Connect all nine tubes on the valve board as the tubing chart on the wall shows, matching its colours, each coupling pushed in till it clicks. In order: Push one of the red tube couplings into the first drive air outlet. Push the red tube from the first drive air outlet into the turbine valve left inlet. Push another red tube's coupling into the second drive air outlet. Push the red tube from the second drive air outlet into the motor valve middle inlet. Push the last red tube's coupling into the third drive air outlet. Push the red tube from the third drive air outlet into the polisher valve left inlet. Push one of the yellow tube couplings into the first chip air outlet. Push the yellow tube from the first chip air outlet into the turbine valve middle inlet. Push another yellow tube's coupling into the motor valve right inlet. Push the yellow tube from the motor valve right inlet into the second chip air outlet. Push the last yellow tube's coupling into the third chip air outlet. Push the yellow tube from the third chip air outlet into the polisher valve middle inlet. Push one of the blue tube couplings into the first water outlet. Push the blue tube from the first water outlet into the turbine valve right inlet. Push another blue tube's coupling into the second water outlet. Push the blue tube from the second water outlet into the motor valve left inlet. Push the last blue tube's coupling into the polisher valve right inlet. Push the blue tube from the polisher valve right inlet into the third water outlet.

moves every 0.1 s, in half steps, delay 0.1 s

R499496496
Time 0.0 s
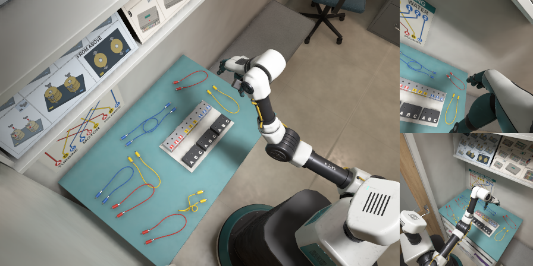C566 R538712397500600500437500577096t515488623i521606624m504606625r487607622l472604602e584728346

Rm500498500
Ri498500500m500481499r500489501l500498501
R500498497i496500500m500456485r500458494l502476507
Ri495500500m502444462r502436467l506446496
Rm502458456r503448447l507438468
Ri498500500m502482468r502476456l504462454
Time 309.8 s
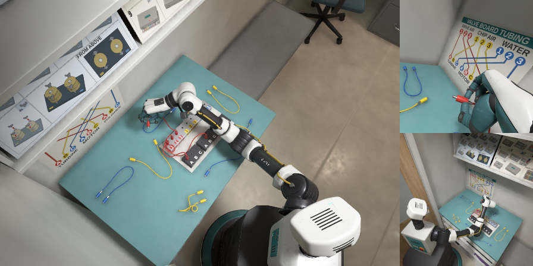C566 R459778388460587472412455486002t518533607i518555609m507545563r490543556l478541551e560782369

R573452494531448534500
R575460490529450537500
R579474486527450537500
R583488481525450536500
R586506476524452533500
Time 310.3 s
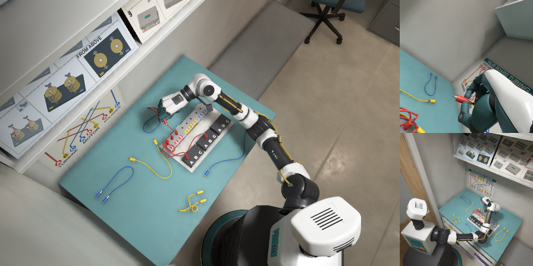C566 R477769386446580473445443440002t518533607i519555609m507545563r490543556l478541551e578774381

R583518472521456527500
R572520473516462523500
R556516477510470516500
R533510485505482509500
hold
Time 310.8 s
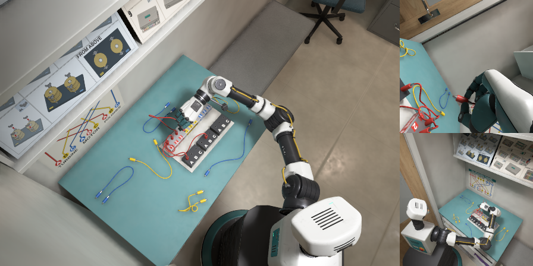C566 R493773380440573467479445419002t518533607i519555609m507545563r490543556l478541551e596764388

R503498497t500506496i502491495
R503496499500500500500t499504498i501493497
Rt500503498i501494497m500499502r500500501l501500501
Rm500499503r500499502l501500502
R502496496l501499502
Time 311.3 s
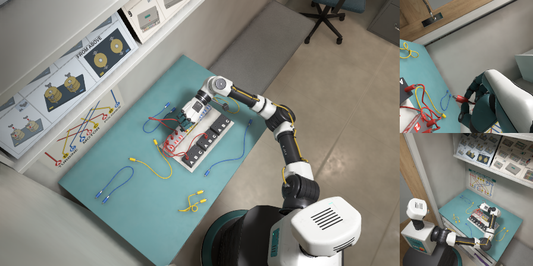C566 R494773380440572466481445419002t517533607i518555610m507544564r490543557l478541552e597763388

Rm500500502
E506501
E528504
E561509
E593514
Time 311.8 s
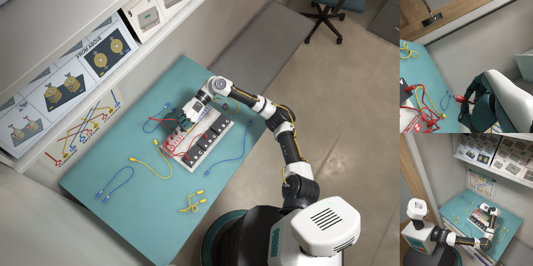C566 R494773379440572466481445419001t518533607i519555610m507544566r490542558l479540553e597763388

E613518
E616518
E601516
E570511
hold
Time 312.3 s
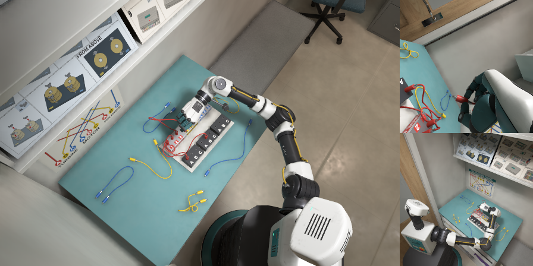C566 R494773379440572466481445419001t518533607i519555610m507544566r490542558l479540553e597763388

hold
hold
hold
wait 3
R500496496 B500500499
R498496495 B500500498
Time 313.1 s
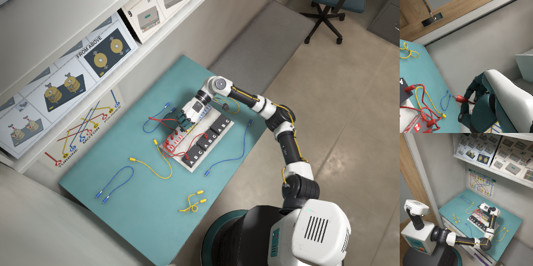C566 R494773380440572466481445419001t518533607i519555610m507544566r490542558l479540553e597763388

R494496492500498500500 B500500496
R492496486500496500500 B500500494
R488496484 B500500492
R484496481501496502500 B500500490
R482496480501494502500 B500500488
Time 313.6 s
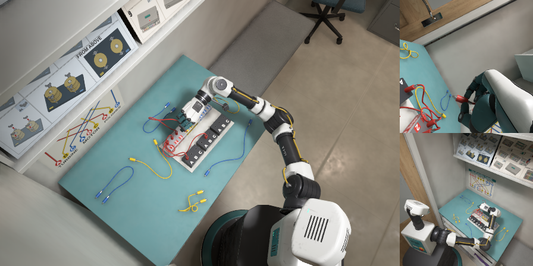C566 R494773380440572466480445419001t518533607i519555610m507544566r490542558l479540553e596767387

R477496476500494500500 B500500486
R473496473500494500500 B500500485
R471496470500494500500 B500501483
R468496469500492500500 B500501482
R467496465500492500500 B500500481
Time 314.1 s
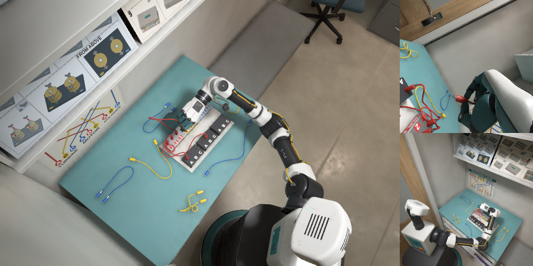C566 R494773380440572466480445419001t518533607i519555610m507544566r490542558l479540553e593773384

R464496465500492500500 B500500479
R464496466501490502500 B500500478
R463496462501490502500 B500500478
R461496461502490499500 B500500477
R459496460502490499500 B500501477
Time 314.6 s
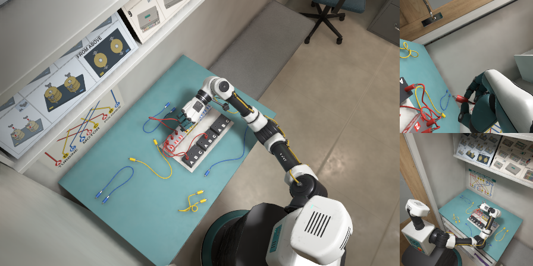C566 R494773380439572466481445419001t518533607i519555610m507544566r490542558l479540553e588779379

R460494459500490500500 B500501477
R458496458500490500500 B500500476
R460496460500490500500 B500500476
R461496462501490502500 B500500477
R462496461501490502500 B500500477
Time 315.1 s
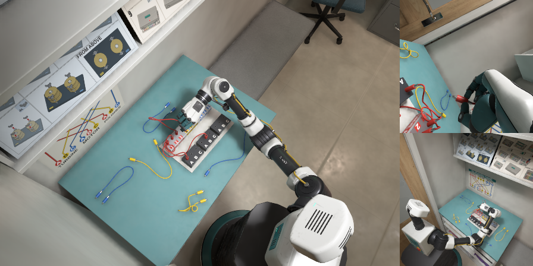C566 R495773380440572466480445419001t518533607i519555610m507544566r490542558l479540553e583781373

R461496462500490500500 B500500477
R463496463500490500500 B500501479
R464496465500492500500 B500501480
R466494466500492500500 B500500481
R469496466500492500500 B500500481
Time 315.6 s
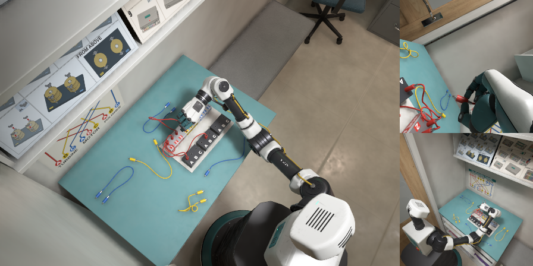C566 R494773380440572466480445419001t518533607i519555610m507544566r490542558l479540553e580781369

R472496471501492501500 B500500483
R473496473503494500500 B500500485
R476496476501494499500 B500500486
R478496476 B500500488
R482496481500496500500 B500500490
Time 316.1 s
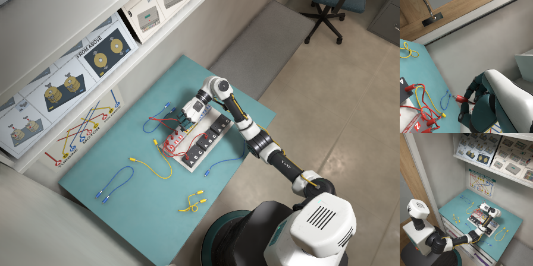C566 R495773380440572466480446418001t518533607i519555610m507544566r490542558l479540553e578779366

R487496485 B500500492
R490496488500496500500 B500500494
R494496489 B500500496
R497496492 B500500497
hold
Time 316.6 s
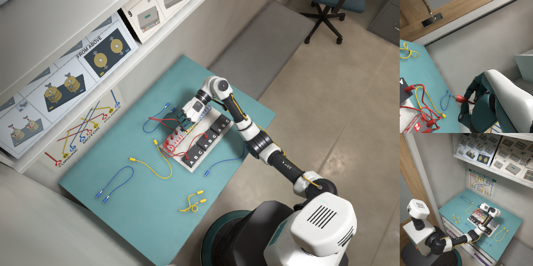C566 R494773380440572466481445418001t518533607i519555610m507544566r490542558l479540553e577778365

hold
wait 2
R520482502513502506500
R544468507528506511500
R573464505542506516500
R591474497552504517500
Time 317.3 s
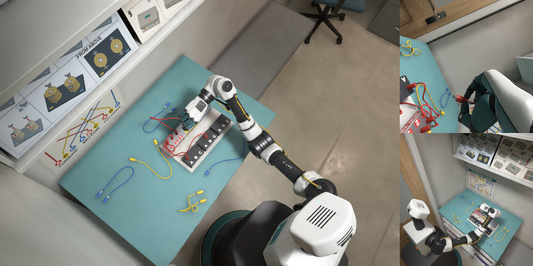C566 R498771381437573473481452415001t518533607i519555610m507544566r490542558l479540553e581780366

R604504488556498518500t499503498i501493496r500500501l500500501
R613534487555492519500t499504497i501492495
R613544514546484527500m500500499r499500499l500501499
R608538544533480532500t500505497i502491494m500500498r499501498
R581550556515486529500t500506497i502490494l500501498
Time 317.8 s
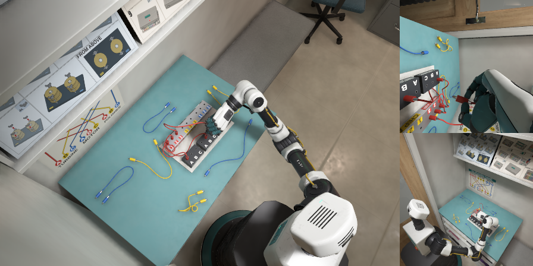C566 R523773382424565503488491401001t517533607i518555610m507544566r490542559l479541554e615787373

R556570549501494520500t500506496m500501498r500501498
R535574533495498512500t500505497i502491495l500500499
R524560521493500507500t500503498i502493496
R513534509m500499501r500500501l501500501
Ri501493496m500499502r500499502l501499502
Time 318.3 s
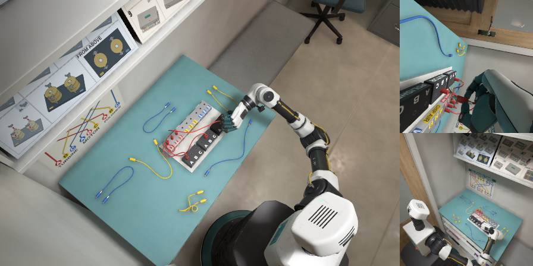C566 R536788393414552501495494400002t517533607i519555609m507545563r490543557l478541551e639780373

hold
Rm500500502
hold
hold
R501508498498502506500
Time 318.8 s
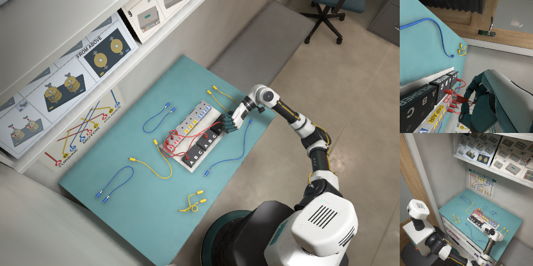C566 R537790394414551501495493400001t517533607i519555610m507544566r490542559l479540553e640780373

R503526497490504515500
R503536497488504516500
R498534499494502510500
R493526502
R488516505
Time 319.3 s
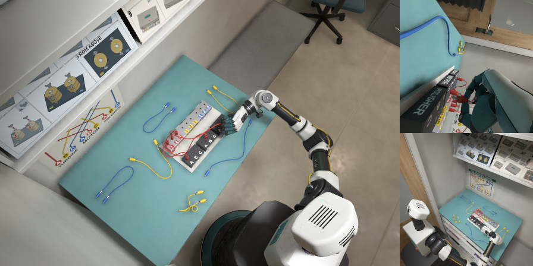C566 R537797394410544500494487401001t517533607i519555610m507544566r490542559l479540553e642782371

R481506510
R477500511
R477498511
R479496508
R485496505
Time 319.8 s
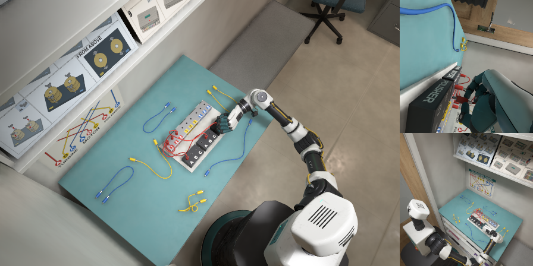C566 R532799397410544499494487401001t517533607i519555610m507544566r490542559l479540553e634788370

R490496502
hold
R498496499
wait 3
R500500497
R503504497
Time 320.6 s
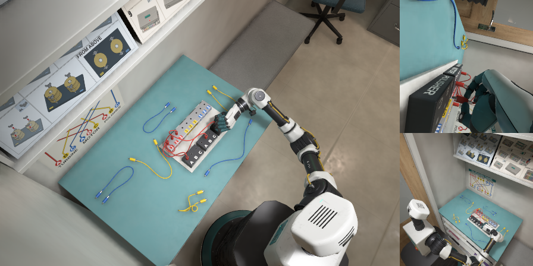C566 R530799398410544500494487401001t517533607i519555610m507544566r490542559l479540553e630789370

R503506497
R504504498
R507504498t501503498i500494497r500500501l500500501
R511504496
hold
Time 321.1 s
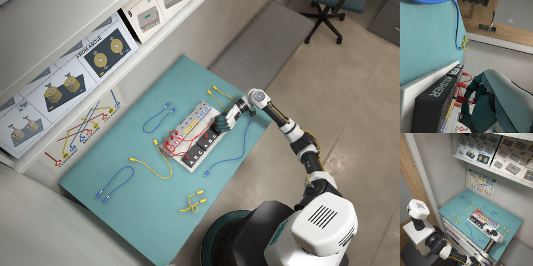C566 R531800398410544500494487401001t517533607i519555610m507544566r490542559l479540553e631789370

R505500497t502504497i502492496r500500499
Rt502505497m500500499l500501499
Rt502506496i502491495m500500498r500501498l500501498
Rm500500497r500501498
Rt502513492i502485490m500500499r500500499
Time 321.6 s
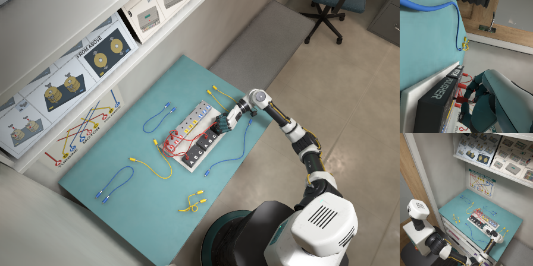C566 R532801398410543500494487401002t517533607i520555610m507544565r490542558l478541553e632789370

R504500498t504521486i504478483
R506502500t505526481i506474478
R504502498m500501499r500501499
R503506500l500500499
R503510500t505526481
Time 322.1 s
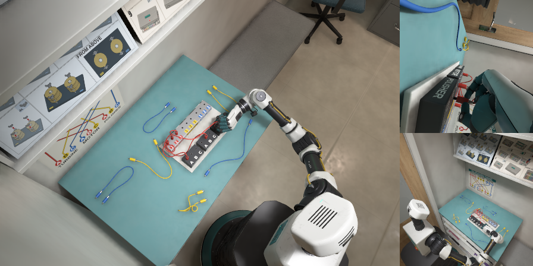C566 R532801398410543500494487401001t517534607i519555609m507544564r490542557l478541552e632789370

R503514503r500500499
R503518503
R502520504
R505522504
R506524505
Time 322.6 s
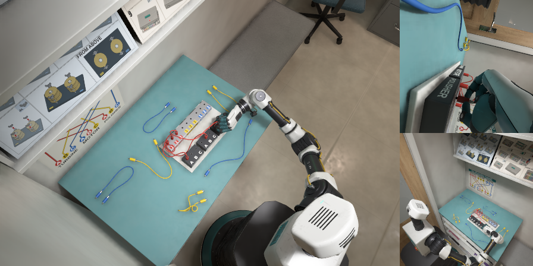C566 R532802399410543500494487401000t516535607i518555609m507545563r490543556l478541551e631789370

hold
R502520504t506524483i507472477
R497520503
hold
hold
